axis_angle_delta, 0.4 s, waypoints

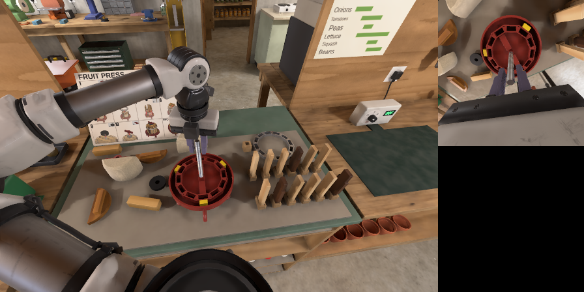R 605 -2 1095, 1 0 -100, -27 -96 0, 23. Base. Camera 250 -11 1468, 69 -10 -72, -14 -99 0

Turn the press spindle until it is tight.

position: 0.0 0.0 0.0; rotation: 0.00 0.00 1.00 54.3
base: 0.0 0.0 0.0
